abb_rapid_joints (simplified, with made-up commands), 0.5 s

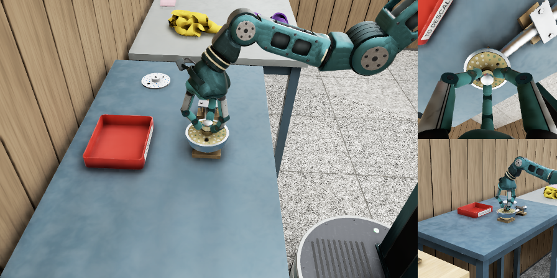R joints -3 30 76 12 -67 163, 609 48 84, 0 0 -100, -94 -33 0, 27, tips 0 -21 153, 19 11 152, -19 11 153. Torso joints 779. Base. Camera 567 715 606, 4 -76 -65, -100 -7 2
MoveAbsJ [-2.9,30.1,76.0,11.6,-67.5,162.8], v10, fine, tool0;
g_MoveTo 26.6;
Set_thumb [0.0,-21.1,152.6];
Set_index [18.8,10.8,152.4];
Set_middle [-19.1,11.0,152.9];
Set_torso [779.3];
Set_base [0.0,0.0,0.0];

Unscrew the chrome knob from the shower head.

MoveAbsJ [-0.8,31.5,73.1,22.8,-71.2,144.8], v100, fine, tool0;
g_MoveTo 6.3;
Set_thumb [0.0,-11.5,148.9];
Set_index [8.2,4.4,147.4];
Set_middle [-8.3,5.0,147.0];
